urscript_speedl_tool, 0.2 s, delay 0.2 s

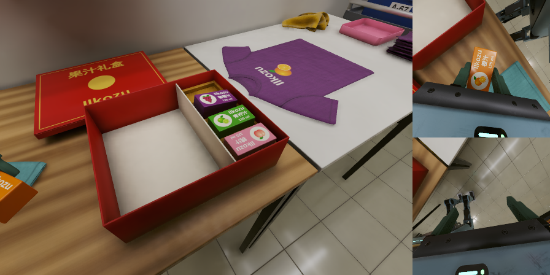R 365 99 92, 0 100 0, 100 0 -5, 110. L -282 222 111, 39 91 -15, -36 0 -93, 46. Base. Head 3 49. Camera 341, 0 75 66, 100 0 0

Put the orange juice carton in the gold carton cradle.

speedl(in_tool([0.000, 0.000, 0.000, 0.00, 0.00, 0.00]), a=5) # right
rq_move(0) # right
speedl(in_tool([0.095, -0.157, -0.006, 0.24, 0.00, -0.52]), a=5) # left
rq_move(157) # left
set_base([0.000, 0.000, 0.00])
set_head([0.00, 0.00])
